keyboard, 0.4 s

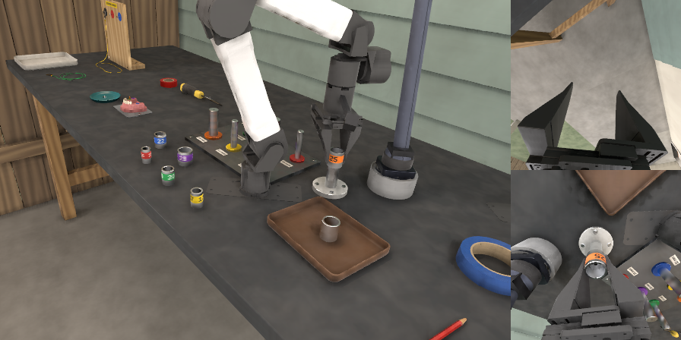R 190 347 682, 0 100 0, -100 0 -10, 31. L 595 318 286, 0 100 3, 100 0 0, 75. Camera 424, 3 49 87, 100 -6 0

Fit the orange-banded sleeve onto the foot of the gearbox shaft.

R> f24 x10
